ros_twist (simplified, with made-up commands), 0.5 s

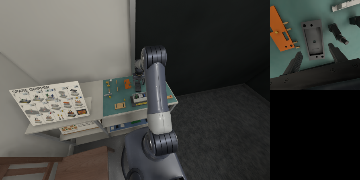R 592 -25 73, -1 0 -100, -3 -100 0, 73. Base. Head -13 52. Camera 15 151 732, 60 -15 -79, -23 -97 1

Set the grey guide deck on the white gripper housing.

twist: {linear: {x: 0.011, y: -0.001, z: -0.039}, angular: {x: -0.01, y: -0.01, z: -0.21}}
gripper: {position: 0.073}
cmd_vel: {linear: {x: 0.000, y: 0.000}, angular: {z: 0.000}}
head: {pan: 0.00, tilt: 0.00}
